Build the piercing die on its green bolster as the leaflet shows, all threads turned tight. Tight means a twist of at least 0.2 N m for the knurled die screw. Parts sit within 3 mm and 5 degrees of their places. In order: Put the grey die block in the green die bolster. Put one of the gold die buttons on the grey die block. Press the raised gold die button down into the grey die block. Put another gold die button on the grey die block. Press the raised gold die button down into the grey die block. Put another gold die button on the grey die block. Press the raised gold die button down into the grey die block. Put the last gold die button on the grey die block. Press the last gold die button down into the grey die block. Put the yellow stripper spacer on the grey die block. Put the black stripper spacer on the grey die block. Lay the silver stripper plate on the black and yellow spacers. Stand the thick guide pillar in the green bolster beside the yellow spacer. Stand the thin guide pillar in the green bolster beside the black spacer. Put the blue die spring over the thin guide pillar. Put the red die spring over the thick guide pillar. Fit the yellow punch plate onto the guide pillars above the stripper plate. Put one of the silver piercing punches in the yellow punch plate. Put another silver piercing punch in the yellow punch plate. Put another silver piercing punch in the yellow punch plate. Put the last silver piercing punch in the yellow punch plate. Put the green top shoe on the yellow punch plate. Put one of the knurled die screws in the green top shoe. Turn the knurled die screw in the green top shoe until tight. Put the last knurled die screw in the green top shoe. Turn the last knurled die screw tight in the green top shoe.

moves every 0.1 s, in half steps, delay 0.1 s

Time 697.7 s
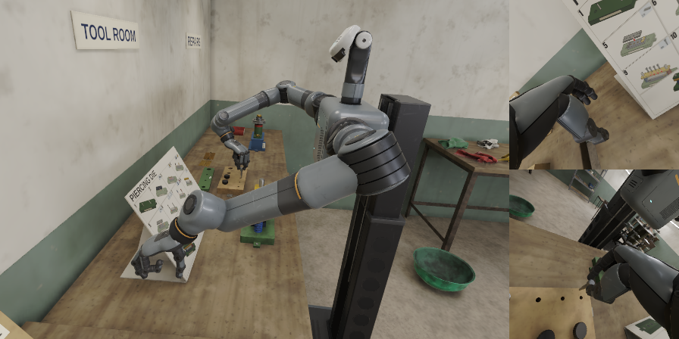C523 R492630570507600495584492447001t516533623i524557625m506544567r487541559e539548611 L451633398500600500600500495065t517494623i527413625m506413625r487460566e550542367

R527446412m500500497r500501498
R527446412
R525448413
R525456410499500501500m500501499r500501499
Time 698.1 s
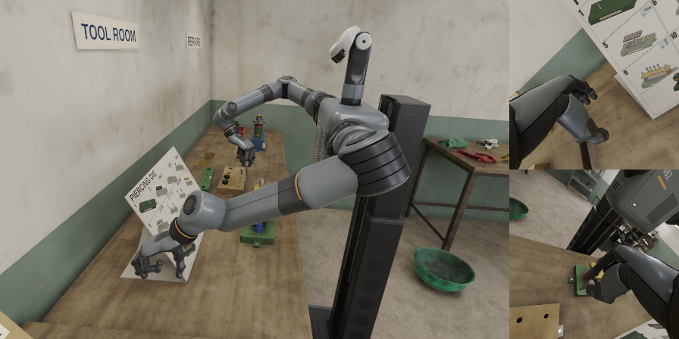C523 R498616550506600496584492447001t516533623i524557625m506544564r487542557e539543610 L451633398500600501600500495065t517494623i527413625m506413625r487460566e551543367

R528470408e474488483
R528488405e464492477
R528504402
R529514401
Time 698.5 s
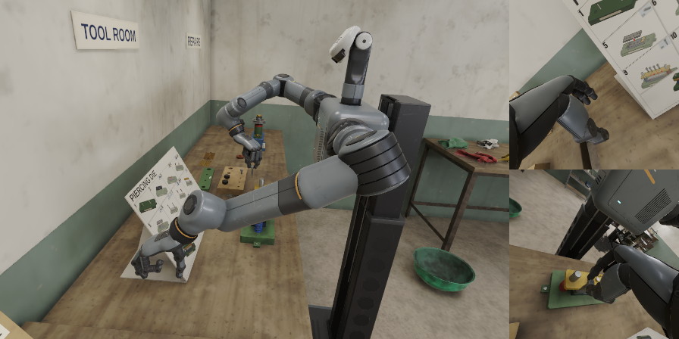C523 R504611532506600496584493447001t516533623i524557625m506545563r486543556e534540607 L451632398500600500600500495065t517494623i527413625m506413625r487460566e551542367

R529516401
R527518403e446510456
R524518412
R520520430
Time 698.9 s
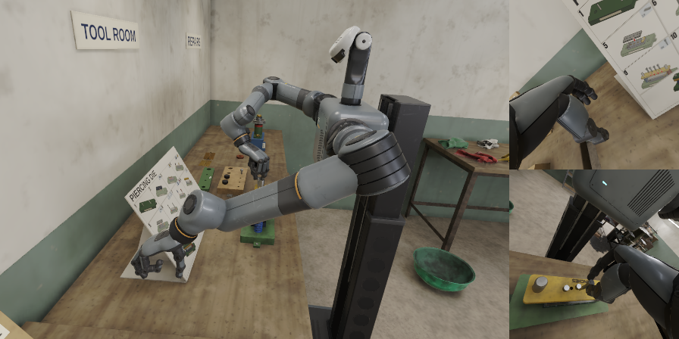C523 R510614511506600496584492447001t516533623i524557625m506545563r486543556e522543598 L451632398500600500600500495065t517494623i527413625m506413625r487460566e551542367

R512522456
R505516480
R503508494
hold
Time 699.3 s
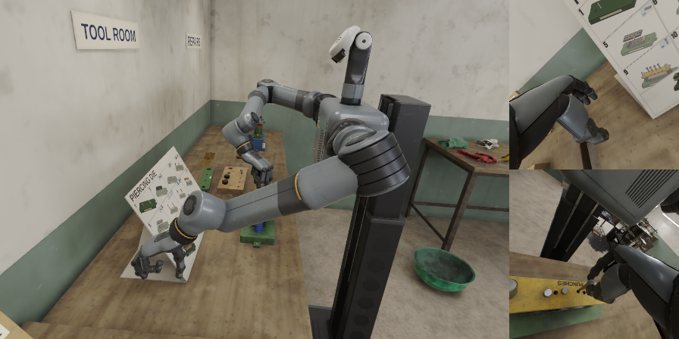C523 R513618500506600495584492447001t516533623i524557625m506545563r486543556e516546591 L451633398500600501600500495065t517494623i527413625m506413625r487460566e551542367

R500500500499502501500
hold
hold
hold
R500502500497500503500
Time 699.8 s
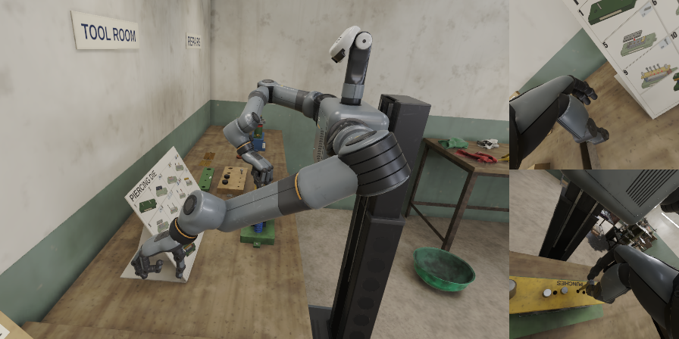C523 R514619500505600495584493446001t516533623i524557625m506545563r486543556e516546592 L451633398500600501600500495065t517494623i527413625m506413625r487460566e551542367

R500504500t503510497
R501506501500500503500
R501508501
R500508500
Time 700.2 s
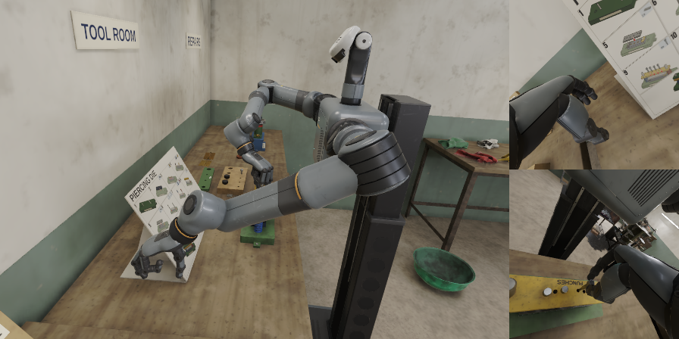C523 R513619500504600493584493446001t516533623i524557625m506545563r486543556e517546592 L451633398500600501600500495065t517494623i527413625m506413625r487460566e551542367

R500508500
R500508500
R500510500
R500512500
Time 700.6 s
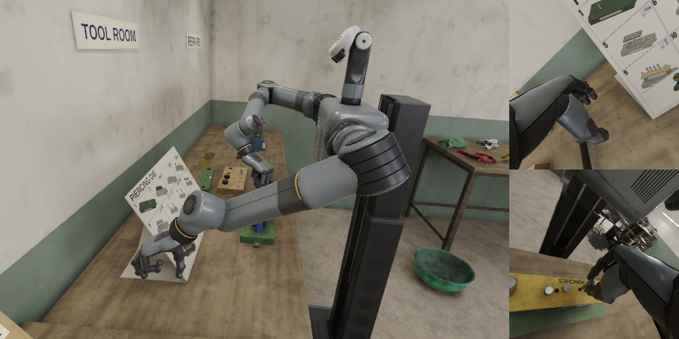C523 R513621500504600494584494446001t516534623i524557625m506545563r486543556e516547592 L451633398500600501600500495065t517494623i527413625m506413625r487460566e551542367

R500512500
R500510500
R500510500
R501512501
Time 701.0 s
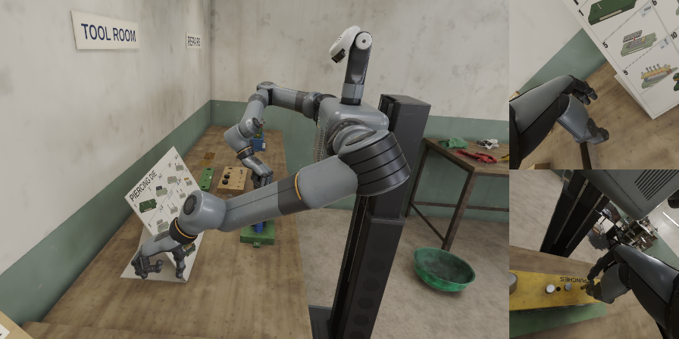C523 R513624500503600494584494446001t516534623i524557625m506545563r486543556e516548592 L451633398500600501600500495065t517494623i527413625m506413625r487460566e551542367

R501512501
R500512500e497502497
R500512500e497502497
R500510500e499504499
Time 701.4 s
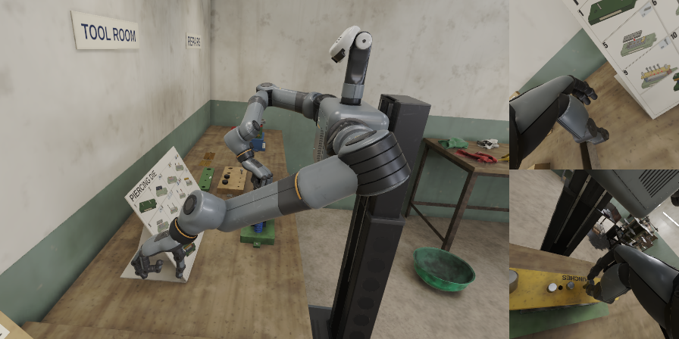C523 R513626500504600494584494446001t516534623i524557625m506545563r486543556e515550591 L451632398500600501600500495065t517494623i527413625m506413625r487460566e551542367

R500510500e499504499
R500512500e499504499
R500512500e499506499
R500510500e499506499
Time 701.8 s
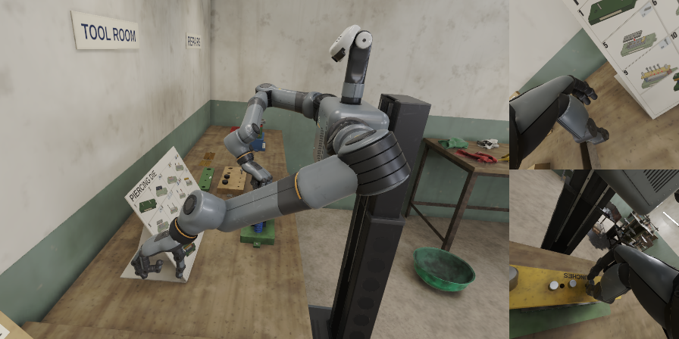C523 R513629500503600494584494446001t516534623i524557625m506545563r486543556e515550591 L451632398500600501600500495065t517494623i527413625m506413625r487460566e550542367

R500508500e499504499
R500506500e499502499
R500500500
Rt504509497i499490496
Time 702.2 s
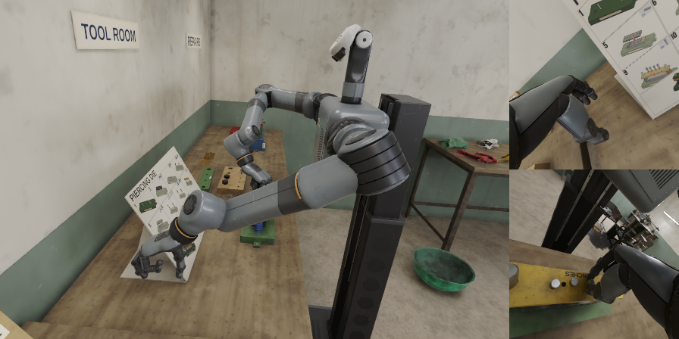C523 R513630500503600494584494446001t517534623i524557625m506545563r486543556e515551591 L451632398500600501600500495065t517494623i527413625m506413625r487460566e550542367

hold
hold
hold
R501500501
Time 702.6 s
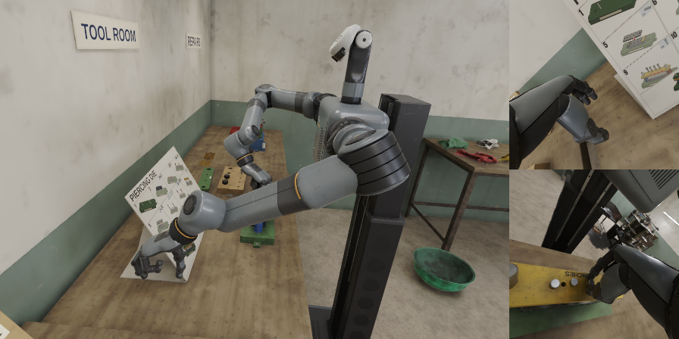C523 R513630500503600494584494446001t518533623i524557625m506545563r486543556e515551591 L451633398500600501600500495065t517494623i527413625m506413625r487460566e550542367

Rt502507498i499493497
Rt501502499i500498499
Rt500499500i500501500
Rt500499500i500501500
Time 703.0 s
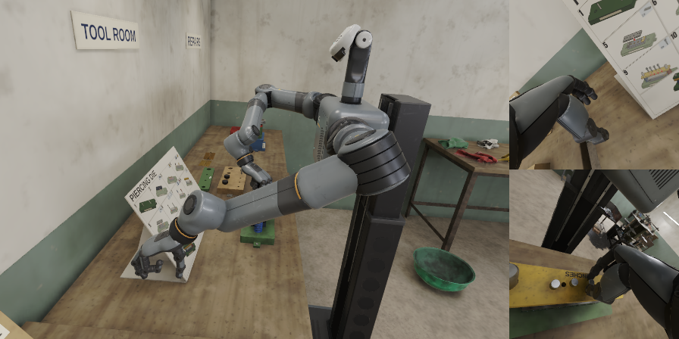C523 R513630500503600494584494446002t518533623i524558624m506545563r486543556e515551591 L451633398500600501600500495065t517494623i527413625m506413625r487460566e550542367

Rt500498500i500501500
Rt500497500i500502500
Rt500495500i500504500
Rt500495500
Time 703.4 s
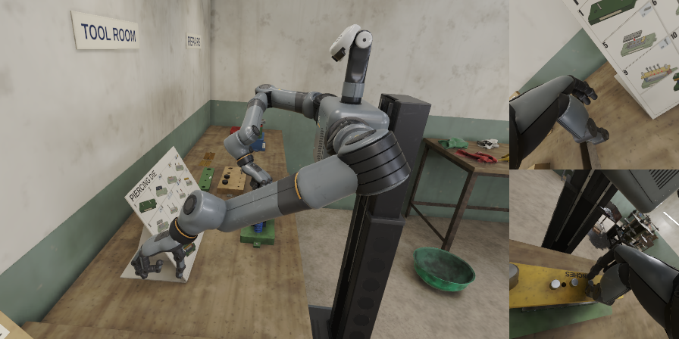C523 R513630500503600494584494446004t517531623i525560625m506545563r486543556e515551591 L451633398500600501600500495065t517494623i527413625m506413625r487460566e550542367

Ri500502500
Rt500497500
hold
R500496500t500498501
R501492499t500499501
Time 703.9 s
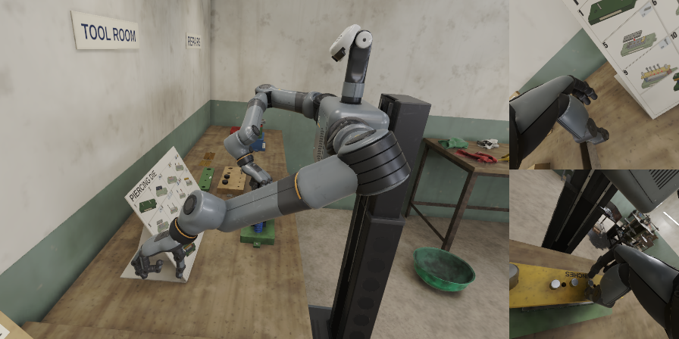C523 R513630500503600494584494446010t517527622i525563625m506545563r486543556e515551591 L451633398500600501600500495065t517494623i527413625m506413625r487460566e550542367

Rt500501501i500502500m500499503r500499503
Rt500502500m500500506r500498506
Rm500500506r500498508
Ri500501500m500500506
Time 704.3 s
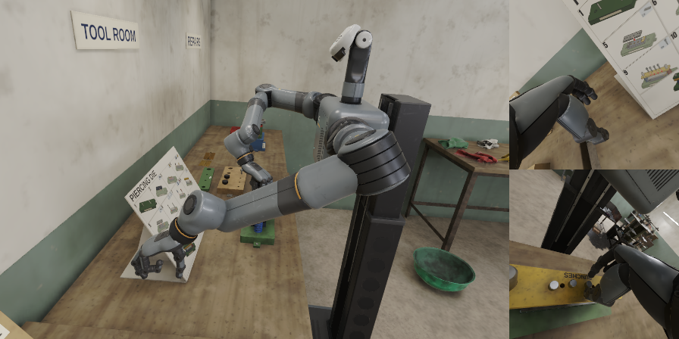C523 R513629500503600494584494446011t517526623i525564625m506544566r487542559e515551591 L451633398500600501600500495065t517494623i527413625m506413625r487460566e550542367

R499498501t499498500i500503500m500500506r500499505
R499488501r500500503
R499478504m500500503
R492468520
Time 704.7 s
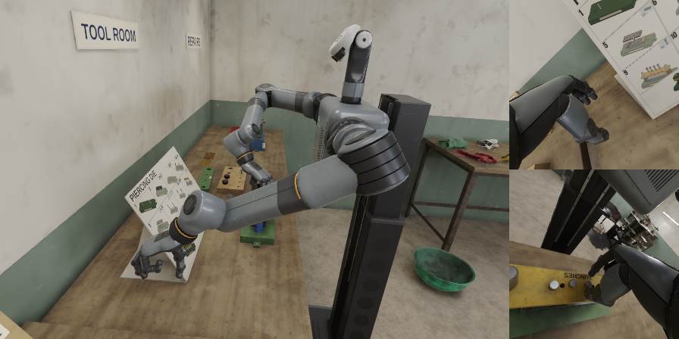C523 R513628500504600494584494446013t517526623i525567625m506544573r487540566e515550591 L451633398500600501600500495065t517494623i527413625m506413625r487460566e550542367

R481466537
R467476563
R456490583500500497500
R452498593e536490532
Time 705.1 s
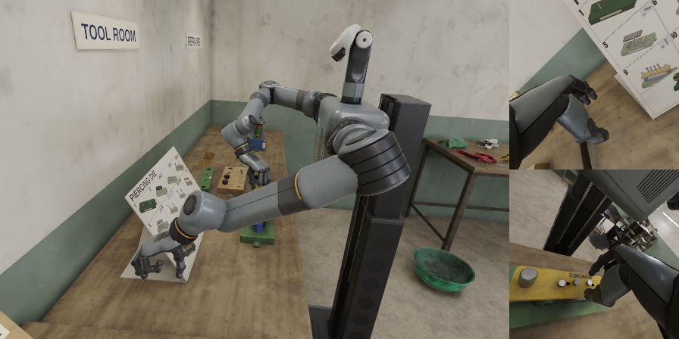C523 R509622508503600494584494446014t517525623i525568625m506544574r487540567e520547596 L451633398500600501600500495065t517494623i527413625m506413625r487460566e550542367

R451500594e529490525
R449498593e529492522
R451500594501498499500e524496518
R452502596e517504514
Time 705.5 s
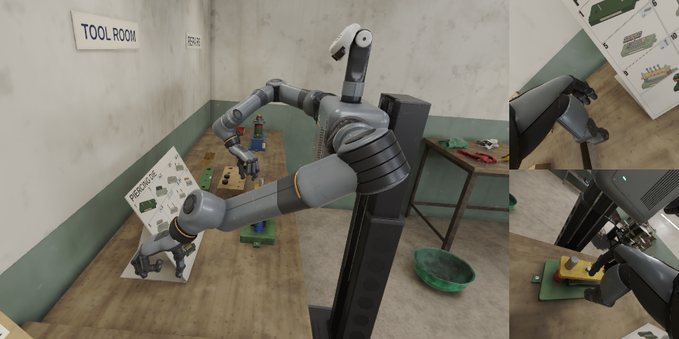C523 R500621525504600493584493446014t517525623i525568625m506544574r487540567e527545603 L451632398500600500600500495065t517494623i527413625m506413625r487460566e550542367

R454502597e516500512
R469512598e521502515
R482516599503500500500e526500517
R496522602
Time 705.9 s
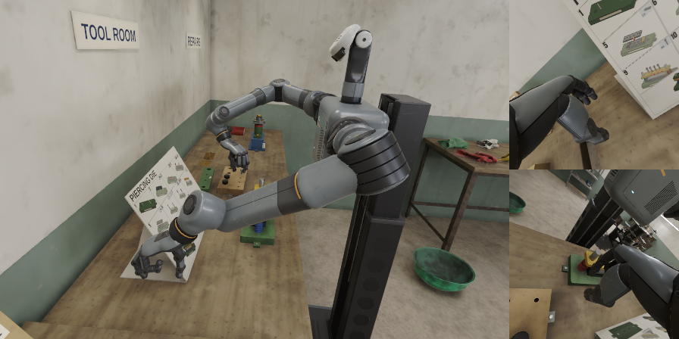C523 R489623548505600493584492447014t517525623i525568625m506544574r487540567e532546606 L451633398500600501600500495065t517494623i527413625m506413625r487460566e550542367

R505526602501500499500
R509528603
R507528602
R507528602501500499500e514504508
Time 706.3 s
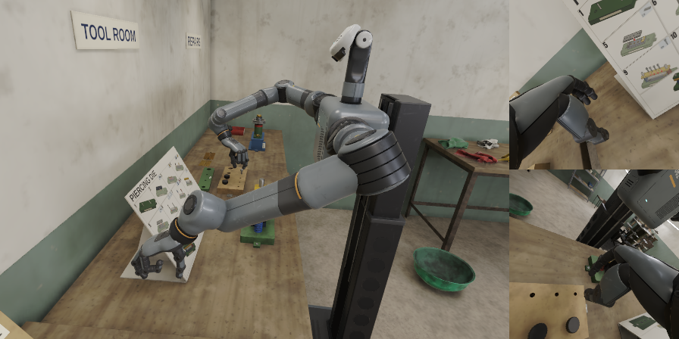C523 R489628571506600494584492447014t517525623i525568625m506544574r487540567e538547610 L451633398500600501600500495065t517494623i527413625m506413625r487460566e550542367

R507528602
R507528599
R507528588
R507526562
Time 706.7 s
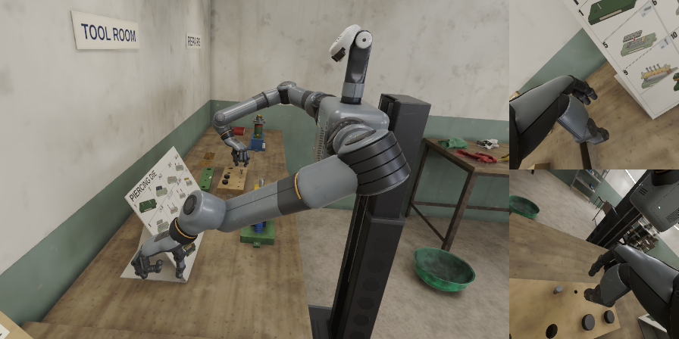C523 R490634592507600494584491446014t517525623i525568625m506544574r487540567e541549612 L451633398500600501600500495065t517494623i527413625m506413625r487460566e550542367

R503522537
R502512516
hold
R500498500501500499500
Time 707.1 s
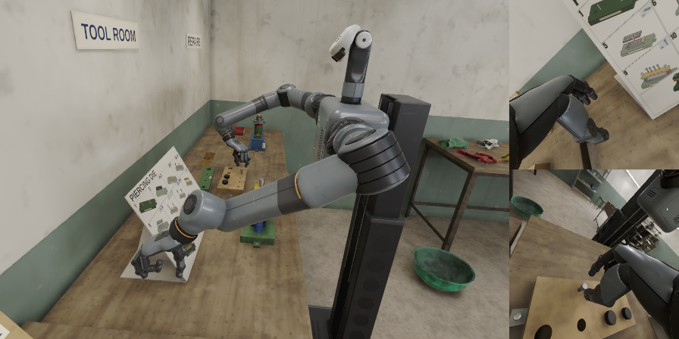C523 R491638602507600494584491446014t517525623i525568625m506544574r487540567e541552612 L451632398500600500600500495065t517494623i527413625m506413625r487460566e550542367

hold
R500500500
R500502500
R500504500
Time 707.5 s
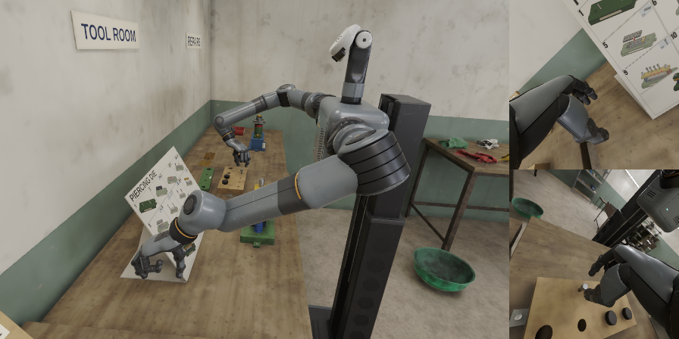C523 R491638602507600495584491446014t517525623i525568625m506544574r487540567e541552612 L451633398500600501600500495065t517494623i527413625m506413625r487460566e550542367

R501510499501500501500
R501518499
R501526499
R500524500
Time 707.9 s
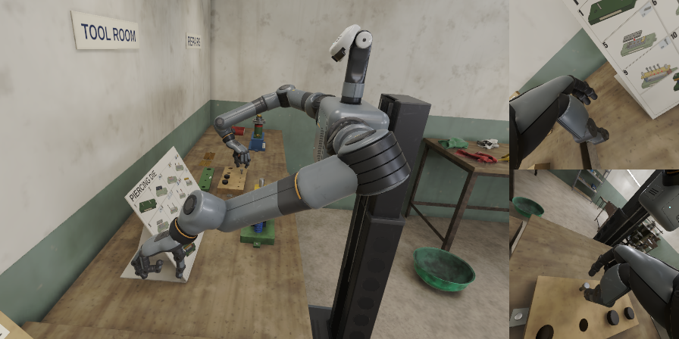C523 R491640602507600495584492446014t517525623i525568625m506544574r487540567e541553612 L451633398500600501600500495065t517494623i527413625m506413625r487460566e550542367

R500518500
R500510500
hold
hold
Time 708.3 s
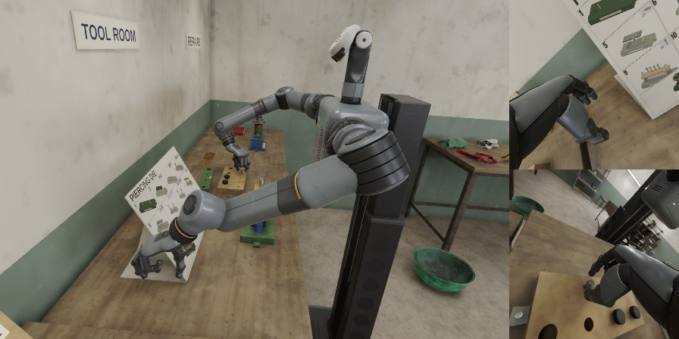C523 R491645602507600495584492446014t517525623i525568625m506544574r487540567e539555612 L451633398500600501600500495065t517494623i527413625m506413625r487460566e550542367

hold
Rt500505500i499496500
hold
Rt500505500i499495500
Rt500504500i499495500
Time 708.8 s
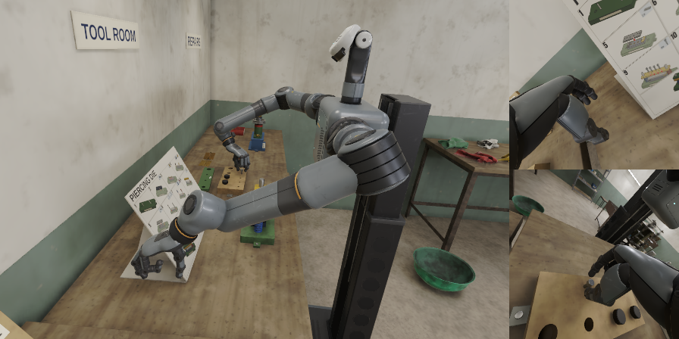C523 R491645602507600495584492446010t517528623i525565625m506544574r487540567e539555612 L451633398500600501600500495065t517494623i527413625m506413625r487460566e550542367

Rt500503500i499495500
Rt500503500i499495500
Rt500504500i499495500
Rt501500500i500499500
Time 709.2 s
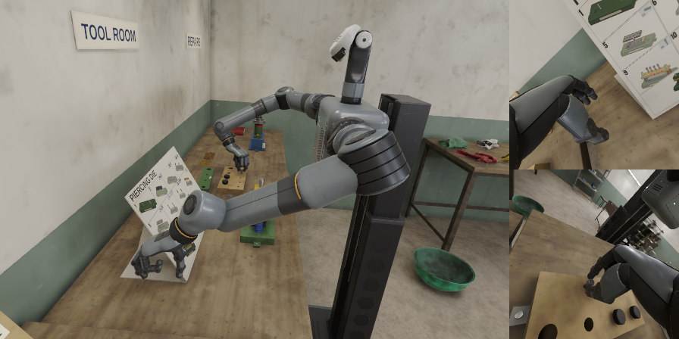C523 R491645602507600495584492446003t517532623i525560625m506544574r487540567e539555612 L451633398500600501600500495065t517494623i527413625m506413625r487460566e550542367

Rt501504499i500496498r500500499
Rt501508497i499492496m500500497r500500497
Rt501510497i499490496
Rm500500497r500500497
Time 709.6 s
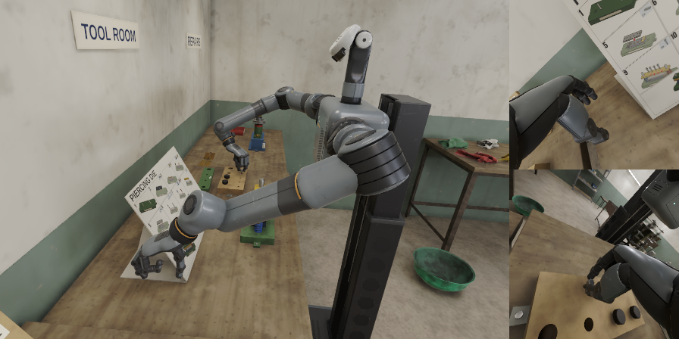C523 R491645602507600495584492446002t517533623i524558624m506544574r487541565e540555612 L451633398500600501600500495065t517494623i527413625m506413625r487460566e550542367

R500494500m500500497r500500497e496492499
R500484500m500500497
R500468497m500500497r500500497
R501452493500498500500
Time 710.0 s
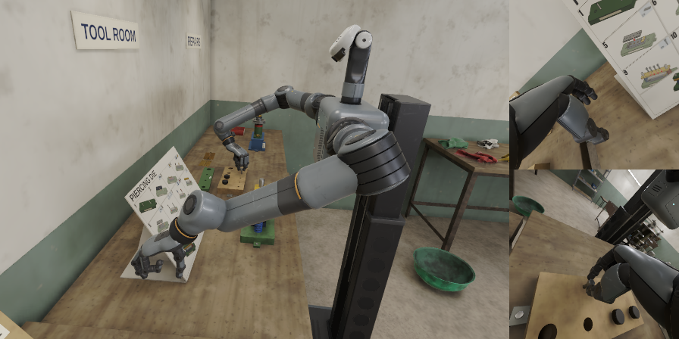C523 R491643602507600495584492446001t516533623i524557624m506544570r487541562e539553612 L451633398500600501600500495065t517494623i527413625m506413625r487460566e550542367

R504442479500494500500t503509497m500500497r500500497
R508440457500490500500
R513440432500486500500
R516444412500482500500m500500497r500501498
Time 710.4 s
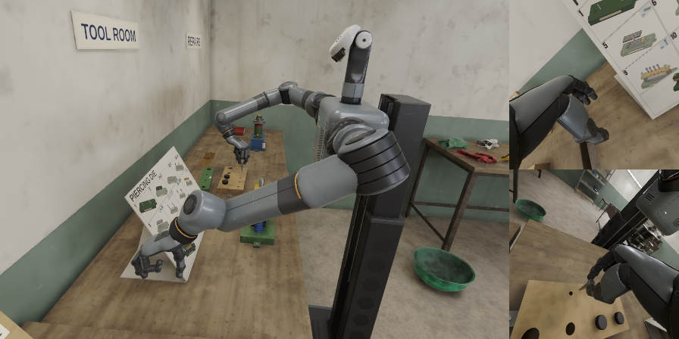C523 R492632597507600496586492450001t516533623i524557624m506544566r487541559e543548613 L451632399500600500600500495065t517494623i527413625m506413625r487460566e550542367

R517446402500480500500e499472496
R518448401499478499500
R518448401499480499500m500501499r500502499
R518448401499480499500
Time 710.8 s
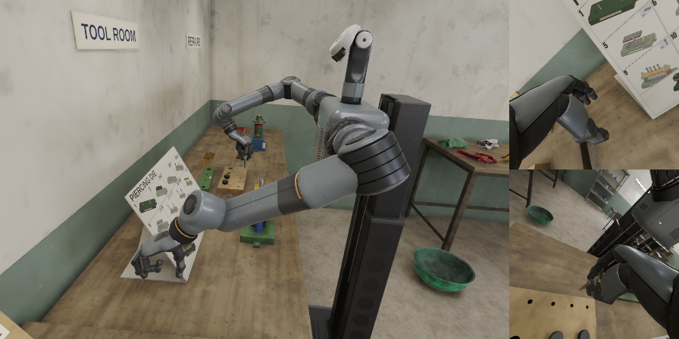C523 R496620577507600497593493463001t516533623i524557624m506544564r487542557e544542613 L451632398500600501600500495065t517494623i527413625m506413625r487460566e550542367

R517448402499478499500
R518448401499478499500e463484478
R517458399500480500500e457482472
R517474396500480500500
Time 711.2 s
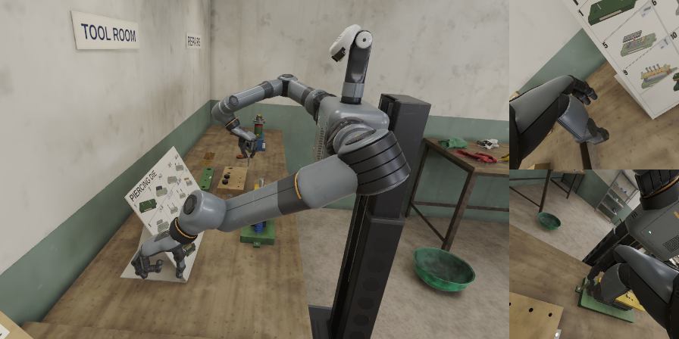C523 R500609556507600498597492478001t516533623i524557624m506545563r486543556e538540609 L451632398500600500600500495065t517494623i527413625m506413625r487460566e550542367

R519496394499478499500
R519512394497478500500
R519522391497480500500e428514439
R518524392499480501500
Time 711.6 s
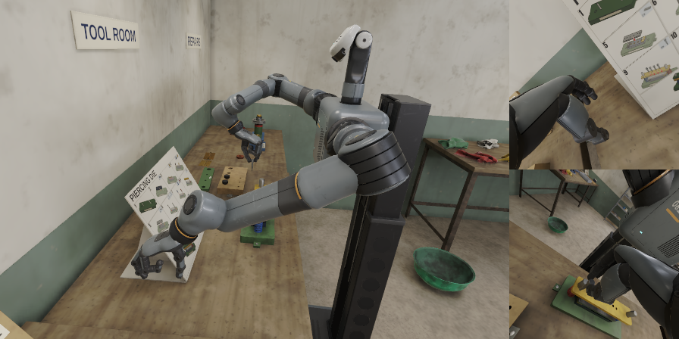C523 R504606537508600500599492492001t516533623i524557624m506545563r486543556e525541600 L451633398500600501600500495065t517494623i527413625m506413625r487460566e550542367

R518526392499480501500
R521526389497480500500
R519526394497480500500e442524405
R518526401499480501500e452518403
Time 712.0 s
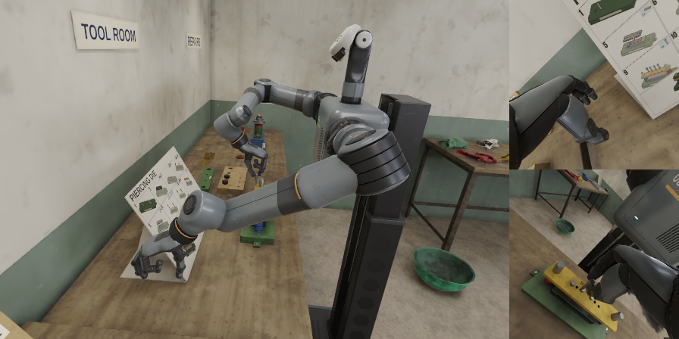C523 R509612510507600500599493510001t516533623i524557624m506545563r486543556e510545583 L451633398500600500600500495065t517494623i527413625m506413625r487460566e550542367

R513526421499484501500e468516421
R508524449e481518448
R504516476497496500500
R503508494
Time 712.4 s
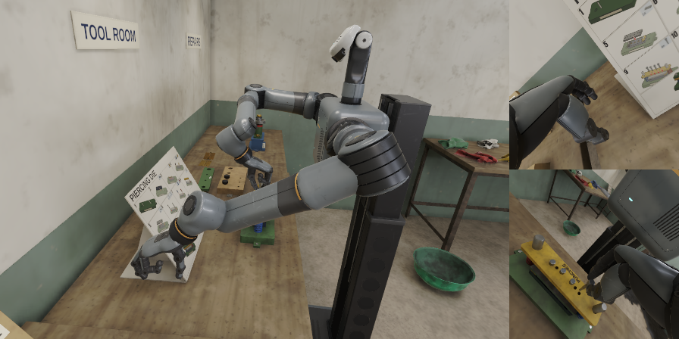C523 R512618493507600501598493521001t516533623i524557624m506545563r486543556e503549566 L451633398500600501600500495065t517494623i527413625m506413625r487460566e550542367

R500502503500500500500
hold
R500500500
hold
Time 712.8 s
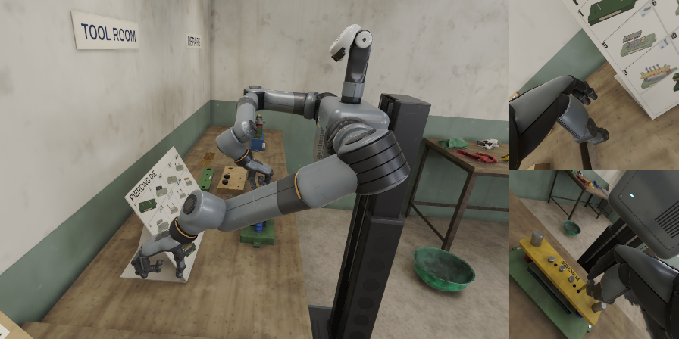C523 R512619492507600501597493522001t516533623i524557624m506545563r486543556e502550565 L451633399500600500600500495065t517494623i527413625m506413625r487460566e550542367

R500502500
R500506500
R500510500
R500510500
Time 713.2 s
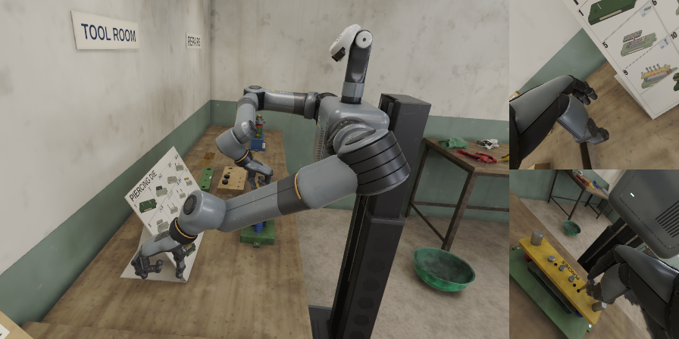C523 R512620492507600501597493522001t516533623i524557624m506545563r486543556e502550565 L451633398500600501600500495065t517494623i527413625m506413625r487460566e550542367

R500508500
R500508500
R500510500
R500510500
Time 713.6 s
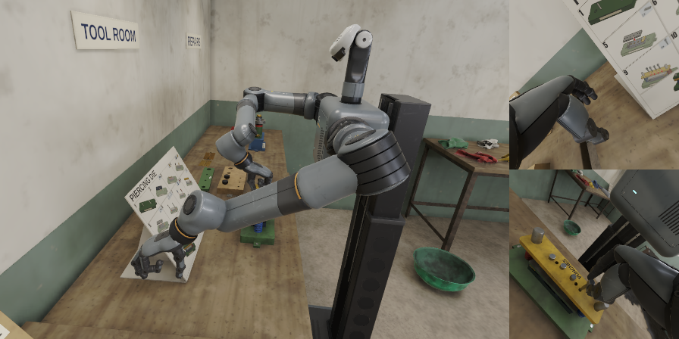C523 R512622492508600501597492522001t516533623i524557624m506545563r486543556e502552565 L451633398500600501600500495065t517494623i527413625m506413625r487460566e550542367

R501510501
R501512501
R501512501
R500512500
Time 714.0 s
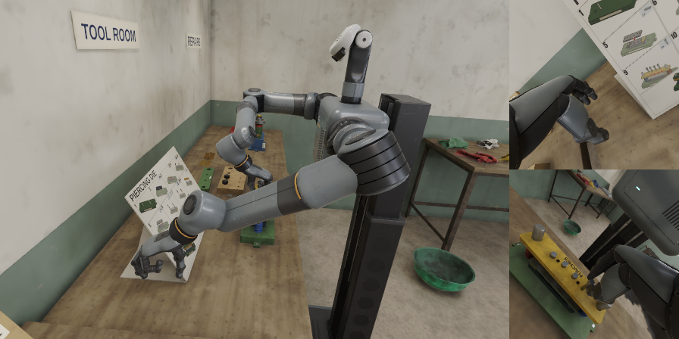C523 R512624492507600501597493522001t516533623i524557624m506545563r486543556e502553564 L451633398500600501600500495065t517494623i527413625m506413625r487460566e550542367

R500510500
R500510500t504509498
R500510500
R500512500
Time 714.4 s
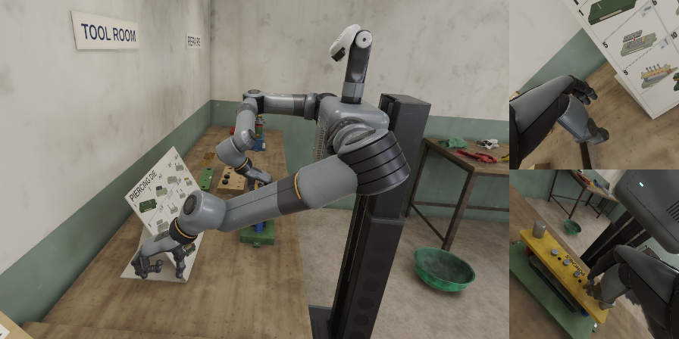C523 R512626492508600501597493522001t516533623i524557624m506545563r486543556e502554564 L451633398500600501600500495065t517494623i527413625m506413625r487460566e550542367

R500512500
R500512500
R501510501
R501510501
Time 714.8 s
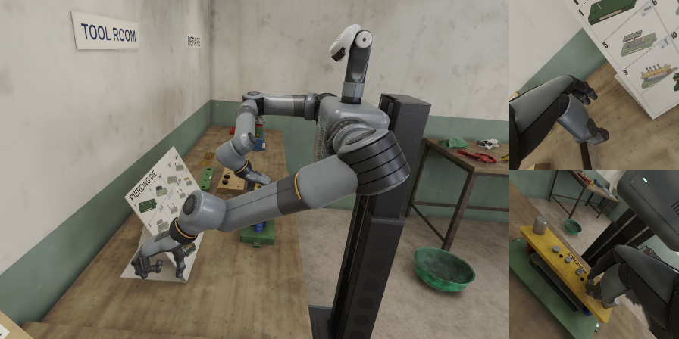C523 R512629492508600501597492522002t517533623i524557624m506545563r486543556e502556564 L451633398500600501600500495065t517494623i527413625m506413625r487460566e550542367

R500510500
R500510500
R501500501
hold
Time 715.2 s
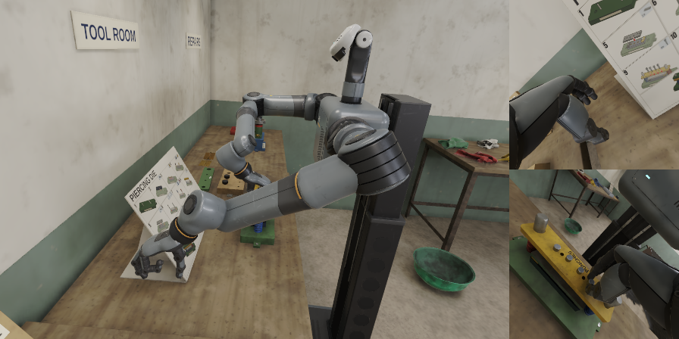C523 R512630492507600500597493522001t517534623i524558624m506545563r486543556e502557563 L451632398500600501600500495065t517494623i527413625m506413625r487460566e550542367

hold
hold
hold
Rt501509498
R500500500t501506498i500494498
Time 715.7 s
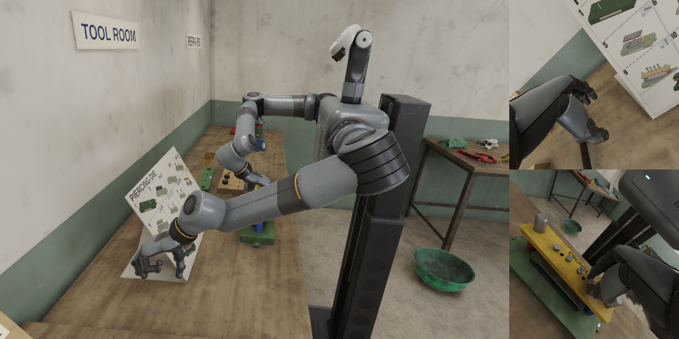C523 R512630492507600500597493522001t517533623i524558624m506545563r486543556e502557564 L451633398500600501600500495065t517494623i527413625m506413625r487460566e550542367

Rt500501500i500499500
Rt500499500i500501500
Rt500498500i500502500
Rt501498500i500502500
